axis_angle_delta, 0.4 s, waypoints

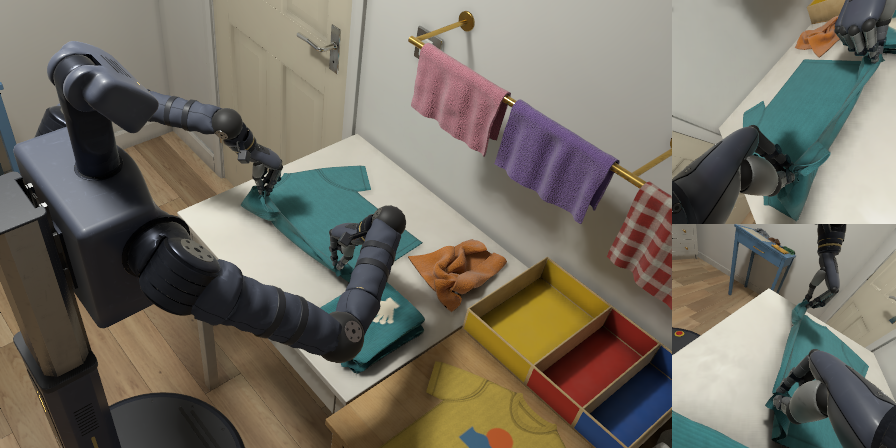R 522 -105 864, -16 0 -99, 2 100 -1, 0, tips 15 39 124, 17 54 126, 7 45 63, -10 43 56, -22 42 51. L 509 181 896, -12 0 -99, -93 34 11, 0, tips 15 -40 125, 22 -52 126, 4 -51 125, -12 -47 122, -28 -49 110. Base. Camera -255 -965 2095, 48 54 -69, 78 -62 6

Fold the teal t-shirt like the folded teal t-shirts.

right position: 1.8 0.0 -0.3; rotation: 0.00 1.00 0.00 3.9; thumb: 0.6 3.7 -2.1; index: 0.8 -3.8 -2.4; middle: 0.0 0.0 0.0; ring: 0.0 0.0 0.0; little: 0.0 0.0 0.0
left position: 3.0 0.2 -0.4; rotation: -0.01 0.99 0.11 2.4; thumb: 0.6 -4.1 -2.4; index: -0.3 2.4 -1.2; middle: 0.1 1.0 -0.6; ring: 0.0 0.0 0.0; little: 0.0 0.0 0.0
base: 0.0 0.0 0.0
